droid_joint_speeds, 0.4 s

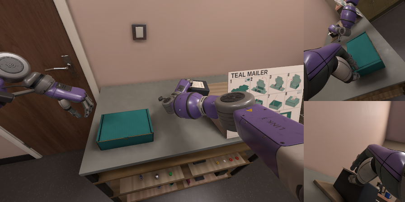R joints 98 28 -109 55 -10 -88 123, 709 -382 925, 54 -70 -47, 29 -37 88, 14, tips 15 32 124, 21 61 125, 4 61 125, -12 62 121. L joints 100 48 -64 87 106 -79 -50, 531 167 991, 0 1 -100, -9 100 1, 8, tips 15 -35 125, 21 -59 126, 4 -59 125, -13 -59 122. Torso joints 420. Base. Head -14 40. Camera 173 -21 1311, 74 -19 -64, -25 -97 0

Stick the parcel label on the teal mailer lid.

[0.00, -0.01, 0.01, -0.05, 0.00, 0.04, 0.00, 0.99, 0.000, 0.012, 0.000, 0.000, -0.015, 0.000, 0.000, -0.011, 0.000, 0.000, -0.015, 0.000, 0.00, 0.00, 0.00, 0.00, 0.00, 0.00, 0.00, 0.91, 0.000, 0.000, 0.000, 0.000, 0.000, 0.000, 0.000, 0.000, 0.000, 0.000, 0.000, 0.000, 0.000, 0.000, 0.000, 0.000, 0.00, 0.00]
